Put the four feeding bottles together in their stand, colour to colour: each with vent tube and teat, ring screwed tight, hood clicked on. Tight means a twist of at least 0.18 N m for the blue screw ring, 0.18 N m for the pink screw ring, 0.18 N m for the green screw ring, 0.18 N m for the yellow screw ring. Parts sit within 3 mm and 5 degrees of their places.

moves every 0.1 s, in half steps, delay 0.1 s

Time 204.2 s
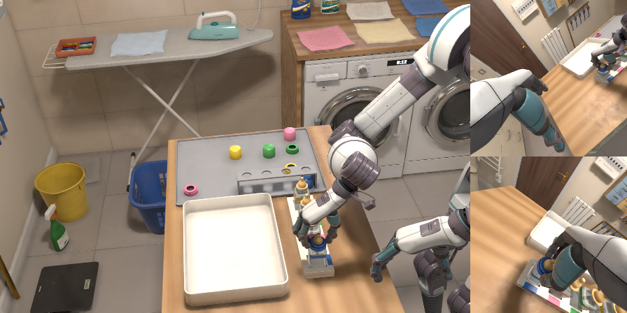C537 R546788521501600500401501489042t521527653i530590654m506587654e586778629 L582731439500600500599500486119t521514652i530370654m506370654e713711408

Ri500501500m500501500
Rt500499500i500501500m500501500
Rt500499500i500501500m500502500
Rt500495500i500505500m500506500
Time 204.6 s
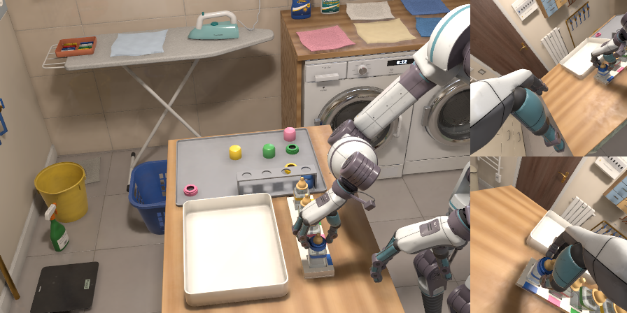C537 R545788521501600500401501489046t520524653i530592655m506589654e587778629 L582731439500600500599500486119t521514652i530370654m506370654e713711408

Rt501495500
Rt501497500i500503500
Rt501500500i500499500
R500494500498472499500t500499500i500501500m500503500
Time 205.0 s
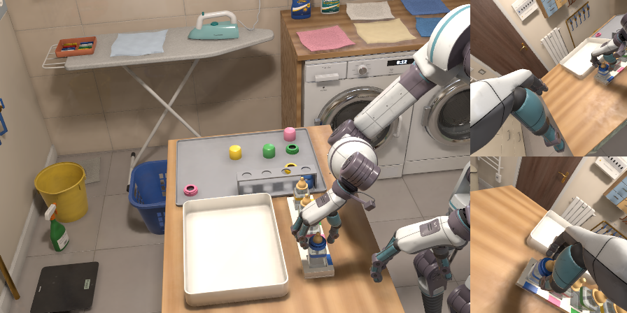C537 R545788521501600500401501489055t521520653i530596655m506595654e587778629 L582730439500600500599500486119t521514652i530370654m506370654e713711408

R500486500498426499500e473466577
R500482504500396500500e461446603
R500484506498386499500e460438598
R500492506499388497500
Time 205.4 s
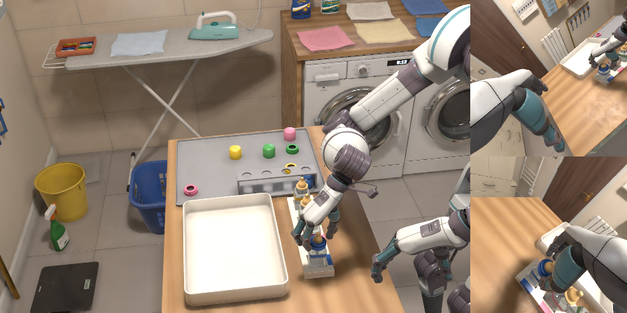C537 R546786521500600502421501439057t521519653i530597655m506597654e580769646 L582730439499600500599501486119t521514652i530370654m506370654e713711408

R499496504497396497500
R499498502497400497500
R499500502497402497500
R499498502497404497500
